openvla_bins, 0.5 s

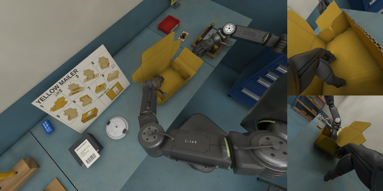R 359 -260 878, -31 51 80, -85 24 -47, 69, tips 13 0 106, 18 82 106, 3 82 105, -11 82 102, -23 81 89. L 99 -61 871, 1 36 93, -49 81 -31, 64, tips 12 0 104, 18 -75 105, 4 -78 105, -10 -77 102, -23 -79 90. Base. Camera 800, -3 -38 -93

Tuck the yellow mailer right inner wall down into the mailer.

85 154 105 116 102 110 178 128 143 129 128 120 128 128 124 128 128 127 128 128 127 129 128 128 128 128 128 128 195 128 128 128 128 128 128 128 128 128 128 128 128 128 128 128 128 128 128
